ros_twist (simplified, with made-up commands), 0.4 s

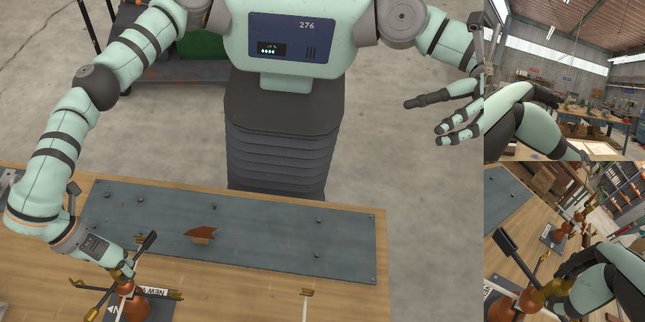R 631 -255 221, 0 0 -100, 23 97 0, 21, tips 13 20 104, 20 54 105, 6 54 105. L 506 197 565, 34 -89 -29, -88 -20 -42, 81, tips 13 10 103, 18 -89 104, 3 -89 105. Base. Camera 943 23 997, -61 -9 -79, -15 99 0

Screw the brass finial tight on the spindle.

right_twist: {linear: {x: -0.001, y: -0.001, z: -0.001}, angular: {x: -0.02, y: 0.00, z: -0.65}}
right_gripper: {position: 0.004}
right_thumb: {thumb_x: 0.003, thumb_y: 0.016, thumb_z: -0.003}
right_index: {index_x: -0.002, index_y: -0.007, index_z: -0.001}
right_middle: {middle_x: -0.002, middle_y: -0.010, middle_z: -0.005}
left_twist: {linear: {x: 0.000, y: 0.000, z: 0.000}, angular: {x: 0.00, y: 0.00, z: 0.00}}
left_gripper: {position: 0.081}
left_thumb: {thumb_x: 0.000, thumb_y: 0.000, thumb_z: 0.000}
left_index: {index_x: 0.000, index_y: 0.000, index_z: 0.000}
left_middle: {middle_x: 0.000, middle_y: 0.000, middle_z: 0.000}
cmd_vel: {linear: {x: 0.000, y: 0.000}, angular: {z: 0.000}}
